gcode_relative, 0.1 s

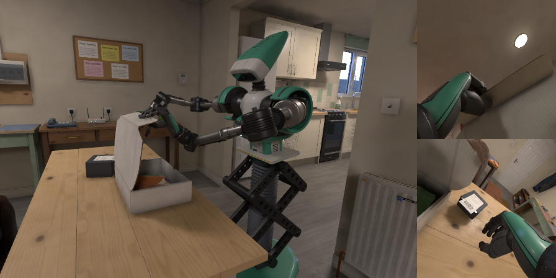R 534 -332 966, 5 0 -100, 100 -9 5, 19, tips 15 30 124, 21 64 125, 4 64 125, -13 64 121, -28 66 109. L 612 18 1097, 100 0 0, 0 0 -100, 0, tips 15 -39 124, 21 -53 125, 4 -52 126, -13 -53 122, -28 -59 109. Base. Camera 807 875 1205, -47 -86 -21, -88 48 3

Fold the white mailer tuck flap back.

T1 G91 G1 X0.0 Y0.0 Z0.0 A0.0 B0.0 C0.0 S19.1
T2 G91 G1 X0.8 Y0.0 Z-2.3
